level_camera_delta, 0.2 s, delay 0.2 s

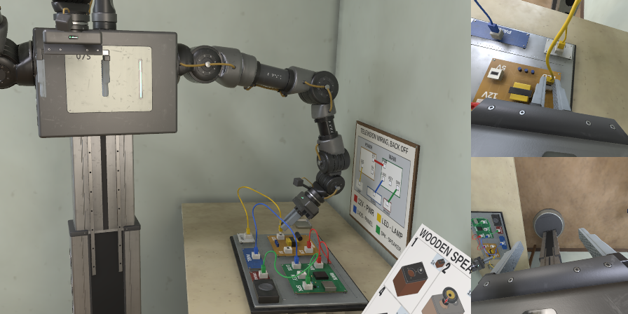R -327 96 1061, 0 100 0, -94 0 -35, 110. L 173 567 1599, -69 71 -8, -11 0 99, 15. Base. Camera 640, 0 21 98, 100 -2 0

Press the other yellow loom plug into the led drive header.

R500500500 L501509500500500499485 B500500500
